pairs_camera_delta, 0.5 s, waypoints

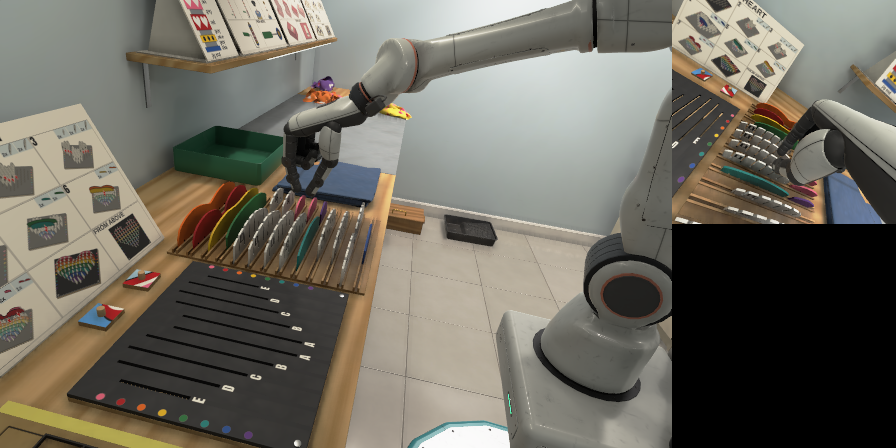R -64 -78 834, -18 86 47, -94 -29 16, 0, tips 21 51 177, 23 81 178, 9 62 105, -14 57 94, -30 55 85. Base. Camera 1302, 12 -88 -46

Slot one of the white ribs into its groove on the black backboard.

position x=-4 y=+31 z=+17 thumb thumb_x=+0 thumb_y=+0 thumb_z=+0 index index_x=+0 index_y=+1 index_z=+0 middle middle_x=+0 middle_y=+0 middle_z=+0 ring ring_x=+0 ring_y=+0 ring_z=-1 little little_x=+1 little_y=+0 little_z=-1 | base forward=+0 left=+0 turn_left=+0.0
